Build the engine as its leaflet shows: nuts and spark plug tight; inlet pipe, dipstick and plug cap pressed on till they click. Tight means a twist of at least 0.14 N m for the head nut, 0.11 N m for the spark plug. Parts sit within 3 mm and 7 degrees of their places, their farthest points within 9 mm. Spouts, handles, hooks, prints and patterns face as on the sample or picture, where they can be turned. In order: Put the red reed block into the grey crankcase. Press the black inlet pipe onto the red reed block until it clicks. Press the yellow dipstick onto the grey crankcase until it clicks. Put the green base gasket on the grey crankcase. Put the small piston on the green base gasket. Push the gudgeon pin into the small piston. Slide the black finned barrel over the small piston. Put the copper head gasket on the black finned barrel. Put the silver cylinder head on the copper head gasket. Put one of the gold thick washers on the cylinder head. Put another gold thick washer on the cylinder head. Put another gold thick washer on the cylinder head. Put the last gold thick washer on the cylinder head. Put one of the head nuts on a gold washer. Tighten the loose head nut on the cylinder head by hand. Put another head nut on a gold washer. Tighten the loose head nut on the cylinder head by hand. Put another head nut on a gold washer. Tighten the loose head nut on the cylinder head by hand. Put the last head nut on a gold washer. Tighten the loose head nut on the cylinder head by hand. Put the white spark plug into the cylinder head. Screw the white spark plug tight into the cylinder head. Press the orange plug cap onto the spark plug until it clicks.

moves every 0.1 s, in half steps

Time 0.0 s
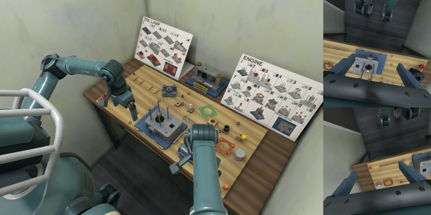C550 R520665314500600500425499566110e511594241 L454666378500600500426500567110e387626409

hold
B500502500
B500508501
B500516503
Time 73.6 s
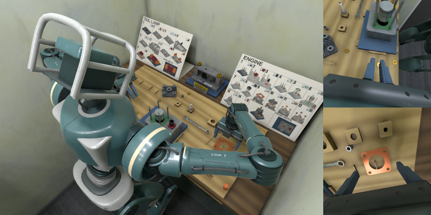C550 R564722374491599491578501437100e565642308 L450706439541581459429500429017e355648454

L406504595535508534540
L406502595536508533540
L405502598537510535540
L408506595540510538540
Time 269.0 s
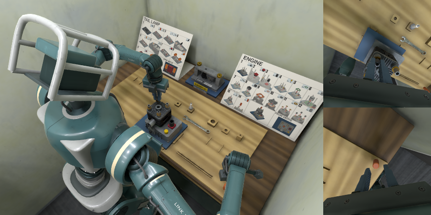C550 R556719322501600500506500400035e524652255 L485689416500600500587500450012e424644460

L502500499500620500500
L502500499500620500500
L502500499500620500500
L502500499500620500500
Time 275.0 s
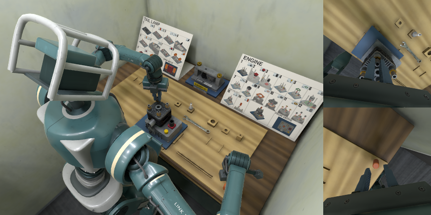C550 R556719322501600500506500400035e524652255 L485689416500600500595500470012e424644460

L500500500500616500500
L503500500500620500500
L503500500500620500500
L503500500500622500500
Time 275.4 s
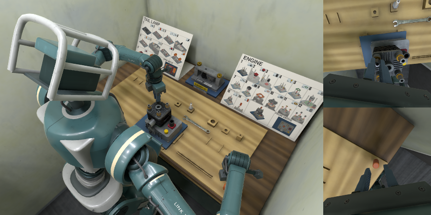C550 R556719322501600500506500400035e524652255 L484689416500600500540500408012e424645460

L503500498500622500500
L503500498500620500500
L503500498500620500500
L503500498500622500500
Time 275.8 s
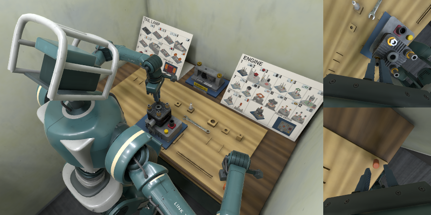C550 R556719323501600500506500400035e524652255 L484689416500600501456501410012e424645460

L503500498498622501500
L504500495498620501500
L504500495498620501500
L501500494498622501500
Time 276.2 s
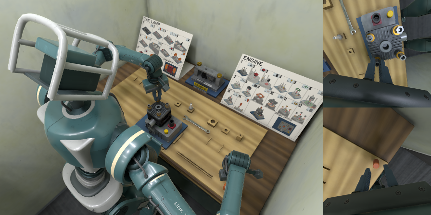C550 R556719323501600500506500400035e524652255 L485689417500600501403501474012e424645460

L501500494498622501500
L501500494498620501500
L501500494498622501500
L501500494498622501500
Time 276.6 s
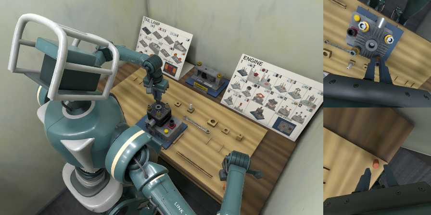C550 R556719322501600500506500400035e524652255 L485689416501600501418500557012e424645460

L498500494498622501500
L498500494500620503500
L499500496500622503500
L498500497500622503500
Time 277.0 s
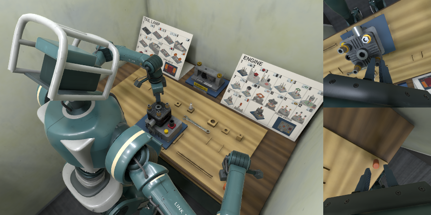C550 R556719322501600500506500400035e524652255 L485689416501600500489500599012e424645460

L498500497500622503500
L498500497501614502500
L498500497501572502500
R500500500 L497500500501528502500
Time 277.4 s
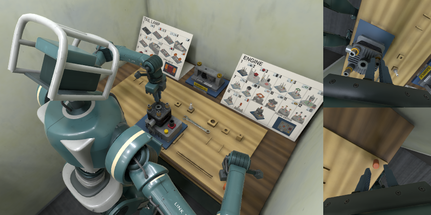C550 R556719322501600500506500400035e524652255 L485689416501600500551500586012e424646460

hold
hold
L497500500501466502510
L497500500501430502508
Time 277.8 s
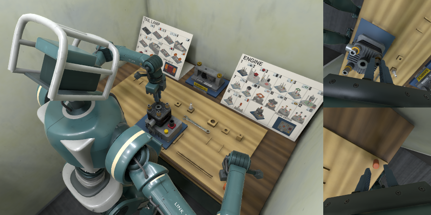C550 R556719322501600500506500400035e524652255 L485689416501600500538500592018e424646460

L499500498501400502500
L500500500500384500500
L500500500500374500500
L500500500500374500500
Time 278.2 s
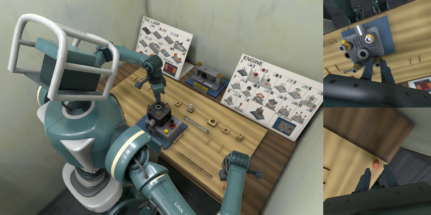C550 R556719322501600500506500400035e524652255 L485689416500600500458500591020e424646460

L500500500500374500500
L500500500500374500500
L500500500500374500500e497494502
L500500500500372500500
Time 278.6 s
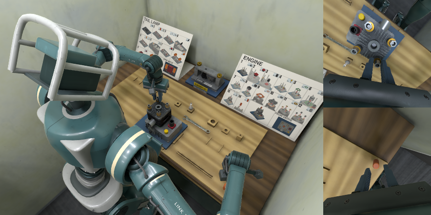C550 R556719322501600500506500400035e524652255 L485690416500600500403500524020e424645460

L500500500500374500500
L500500500500374500500
L500500500500376500500
L500500500500376500500
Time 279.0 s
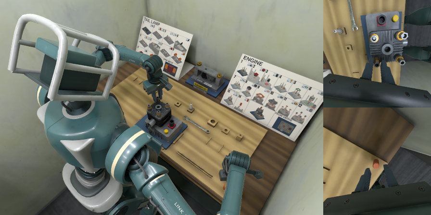C550 R556719322501600500506500400035e524652255 L485690416500600500420500439020e424645460

L500500500502376499500
L500500500502374499500
L500500500500372500500
L500500500500374500500
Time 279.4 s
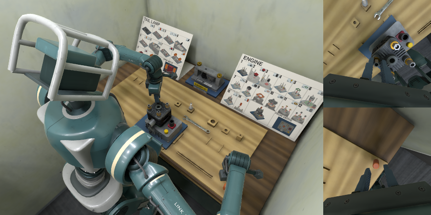C550 R556719322501600500506500400035e524652255 L485690416500600500498500400020e424645460

L500500500500374500500
L500500500500374500500
L500500500500374500500
L500500500500374500500
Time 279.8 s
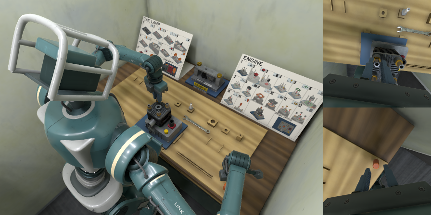C550 R556719322501600500506500400035e524652255 L485690416500600500577500436020e424645460

L500500500500376500500
L500500500500384500500
L500500500500424500500
hold
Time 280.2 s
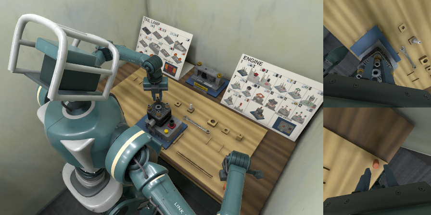C550 R556719322501600500506500400035e524652255 L485690416500600500600500498020e424645460

L500500500500494500500
hold
hold
L500500500500508500480
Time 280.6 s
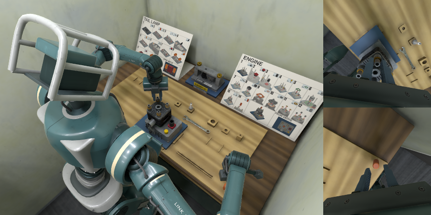C550 R556719322501600500506500400035e524652255 L485690416500600500600500498020e424645460

L500500500500524500500
L500500500500560500500
L500500500500596500500
L500500500500616500500
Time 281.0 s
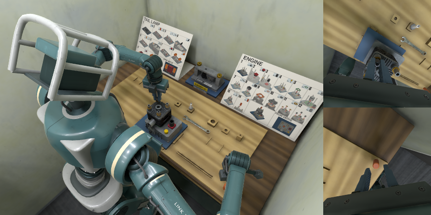C550 R556719322501600500506500400035e524652255 L485690416500600500587500451012e424645460

L502500499500622500500
L502500499500622500500
L502500499500620500500
L502500499500620500500
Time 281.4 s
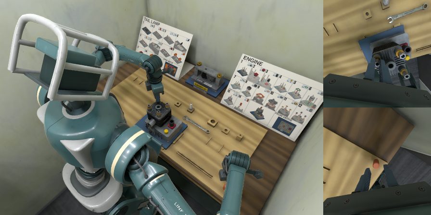C550 R556719323501600500506500400035e524652255 L484690416500600500519500402012e424645460

L503500498500620500500
L503500498500620500500
L503500498500620500500
L502500496500622500500
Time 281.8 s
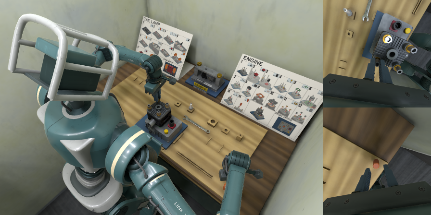C550 R556719323501600500506500400035e524652255 L485690416500600500438501421012e424645460

L502500496500622500500
L502500496500622500500
L502500496500622500500
L501500494500622500500
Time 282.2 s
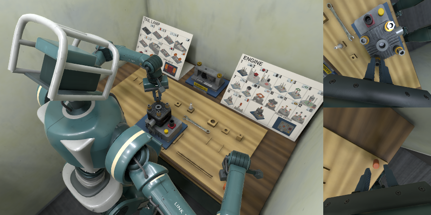C550 R556719322501600500506500400035e524652255 L485690416501600500400501496012e424645460

L501500494498620501500
L501500494498622501500
L499500496500620500500
L499500496500620500500
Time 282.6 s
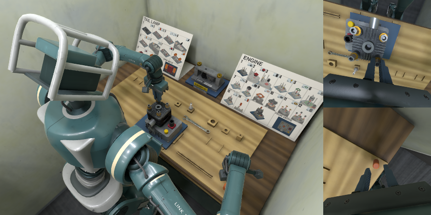C550 R556719322501600500506500400035e524652255 L485690416501600500432500573012e424645460

L499500496498620501500
L499500496500622503500
L498500497501622502500
L498500497500622500500
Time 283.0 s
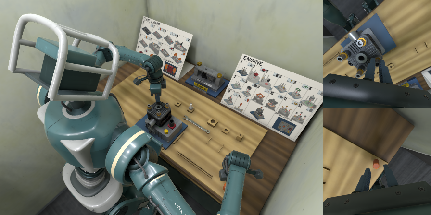C550 R556719322501600500506500400035e524652255 L485690416501600500511500599012e424645460

L498500497498614501500
L499500498500572500500
L499500498500530500500
hold
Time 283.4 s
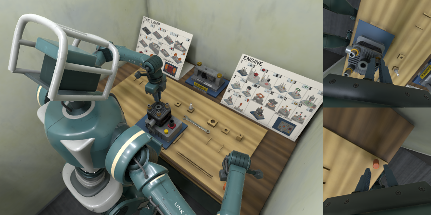C550 R556719322501600500506500400035e524652255 L485690416501600500552500586012e424645460

hold
L499500498501466502510
L499500498501430502508
L499500498500400500500
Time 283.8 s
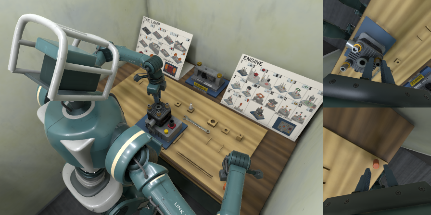C550 R556719322501600500506500400035e524652255 L485690416500600500522500597020e425645460

L498500501500384500500
L498500501500376500500
L500500500500374500500
L500500500500372500500
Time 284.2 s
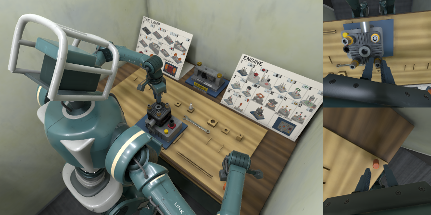C550 R556719322501600500506500400035e524652255 L485690416500600500439500580020e424645460

L500500500500374500500
L500500500500374500500
L500500500500376500500
L500500500500374500500
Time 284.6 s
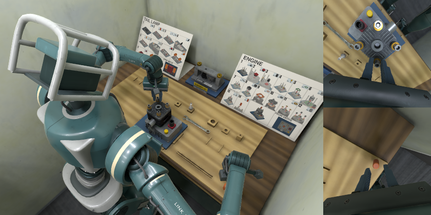C550 R556719322501600500506500400035e524652255 L485690416500600500400500503020e424646460

L500500500502374499500
L500500500502374499500
L500500500500374500500e498494501
L500500500500374500500
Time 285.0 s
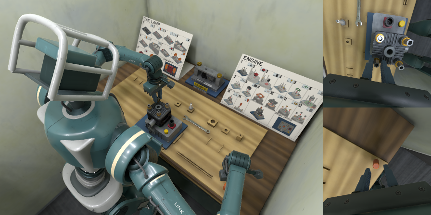C550 R556719322501600500506500400035e524652255 L485690416500600500436500423020e424645460

L501500502500374500500
L500500500500374500500
L500500500500374500500
L500500500500376500500
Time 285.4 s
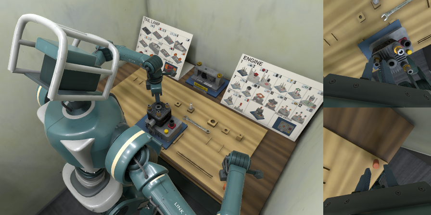C550 R556719322501600500506500400035e524652255 L485690416500600500520500402020e424645460

L502500499500376500500
L500500500500374500500
L500500500500374500500
L500500500500374500500
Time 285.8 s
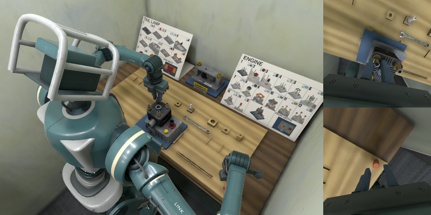C550 R556719322501600500506500400035e524652255 L485690416500600500589499455020e424645460

L500500500501382502500
L500500500501424502500
hold
hold
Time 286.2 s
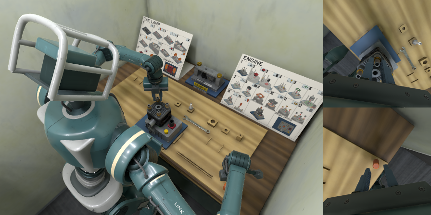C550 R556719322501600500506500400035e524652255 L485690416500600500600500498020e424645460

hold
L500500500500500500480
hold
hold
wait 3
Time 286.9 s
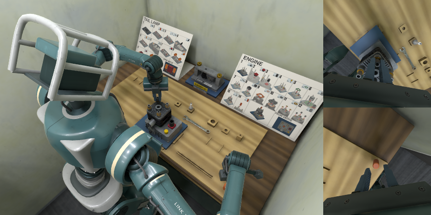C550 R556719322501600500506500400035e524652255 L485690416500600500600500498012e424645460

L500500500500548500500
L500500500500596500500
L500500500500620500500
L502500499500620500500
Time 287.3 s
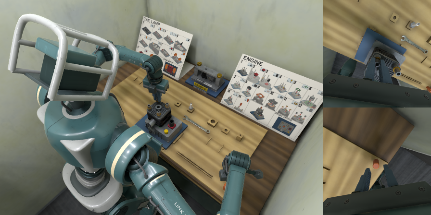C550 R556719322501600500506500400035e524652255 L485690416500600500585500447012e424645460

L502500499500620500500
L502500499500620500500
L502500499498622501500
L502500499498622501500
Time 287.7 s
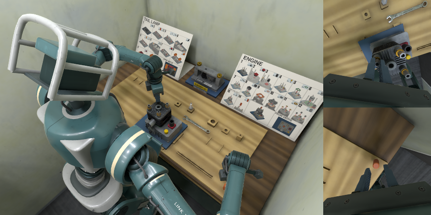C550 R556719322501600500506500400035e524652255 L485690416500600501515501401012e424645460

L503500498498620501500
L503500498500622500500
L502500496500622500500
L502500496498622501500
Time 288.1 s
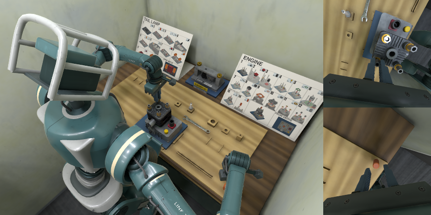C550 R556719323501600500506500400035e524652255 L485690416500600501435501424012e424645460

L502500496498622501500
L502500496498620501500
L502500496498620501500
L501500494498622501500
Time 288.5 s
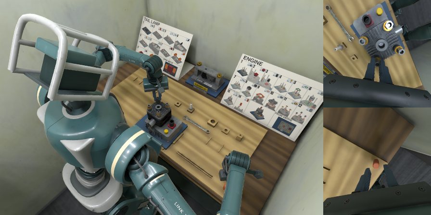C550 R556719322501600500506500400035e524652255 L485690416500600501400500500012e424645460

L501500494498620501500
L499500496498622501500
L499500496498622501500
L499500496498614501500
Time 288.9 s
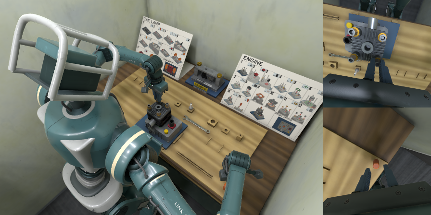C550 R556719322501600500506500400035e524652255 L485690416501600501435500576012e424645460

L499500496498574501500
hold
hold
hold
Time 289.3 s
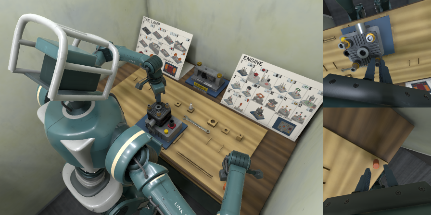C550 R556719322501600500506500400035e524652255 L485690416501600500463500593012e424645460

L498500497500530503500
L498500497500558503500
L498500497500572503500
L498500497500568503500
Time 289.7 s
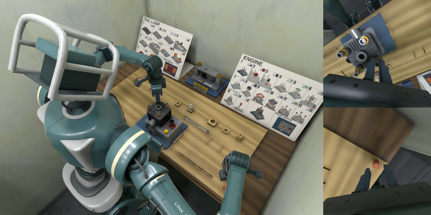C550 R556719322501600500506500400035e524652255 L485690416501600500495500600012e424646460

L498500497500544503500
hold
hold
hold
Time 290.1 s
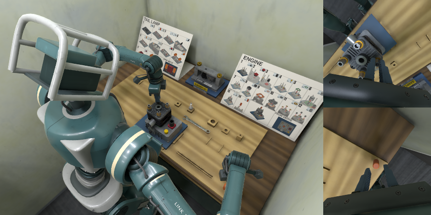C550 R556719322501600500506500400035e524652255 L485690416501600500514500599012e424646460

L499500498500542503500
L499500498501576502500
L499500498500560500500
hold
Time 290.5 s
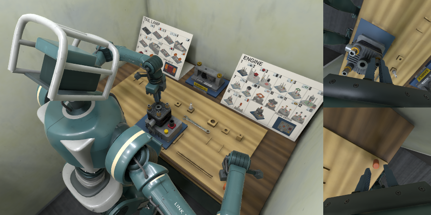C550 R556719322501600500506500400035e524652255 L485690416501600500547500588012e424646460

hold
hold
L499500498500466500510
L499500498500430500508
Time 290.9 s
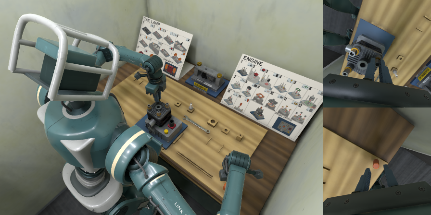C550 R556719322501600500506500400035e524652255 L485690416501600500542500591015e424646460

L499500498500400500500
L500500500500384500500
L500500500500376500500
L501500502500376500500
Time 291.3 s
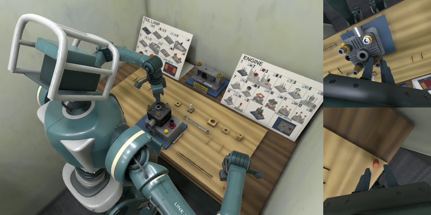C550 R556719322501600500506500400035e524652255 L485690416500600500466500594020e424646460

L501500502500374500500
L500500500500374500500
L500500500500374500500e497494502
L500500500500382500500
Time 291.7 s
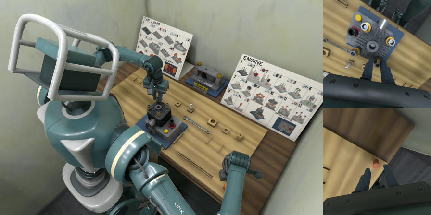C550 R556719322501600500506500400035e524652255 L485690416500600500405500532020e424645460

L500500500500424500500
L500500500500470500500
hold
hold
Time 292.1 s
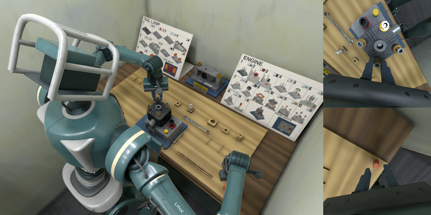C550 R556719322501600500506500400035e524652255 L485690416500600500400500498020e424645460

L500500500500502500480
hold
hold
hold
